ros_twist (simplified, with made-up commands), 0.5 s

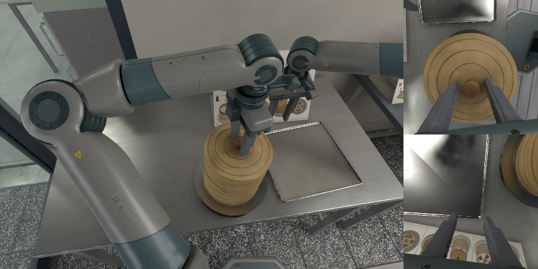R 627 -6 178, 0 0 -100, -14 99 0, 49. L 451 160 292, 0 0 -100, -95 -32 0, 52. Base. Camera 122 256 802, 57 1 -82, 0 -100 -1

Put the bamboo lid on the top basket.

right_twist: {linear: {x: 0.000, y: 0.000, z: 0.000}, angular: {x: 0.00, y: 0.00, z: 0.00}}
right_gripper: {position: 0.049}
left_twist: {linear: {x: -0.016, y: 0.014, z: 0.064}, angular: {x: 0.00, y: 0.00, z: 0.00}}
left_gripper: {position: 0.092}
cmd_vel: {linear: {x: 0.000, y: 0.000}, angular: {z: 0.000}}
